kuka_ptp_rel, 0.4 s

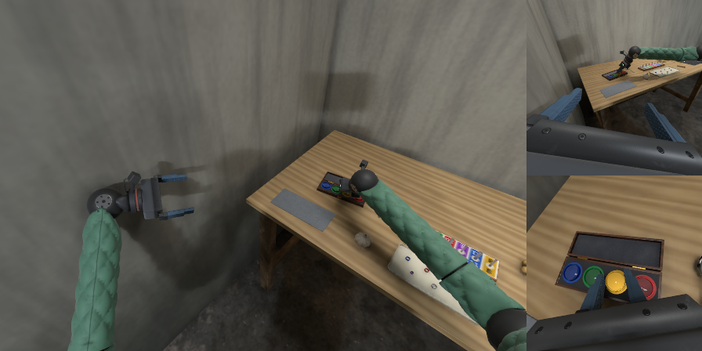R joints 31 35 -37 90 -159 64 39, 922 -320 44, 64 -6 -77, -9 -100 0, 34. L joints 4 14 15 117 85 -81 110, 672 266 236, 44 -88 -19, -88 -38 -29, 110. Torso joints 797. Camera 147 3 765, 76 4 -65, 5 -100 0

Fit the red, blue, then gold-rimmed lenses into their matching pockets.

R: PTP_REL {A1 -0.08, A2 -0.06, A3 -0.03, A4 -0.26, A5 -0.07, A6 -0.29, A7 -0.03}
R: GRIP(0.4)
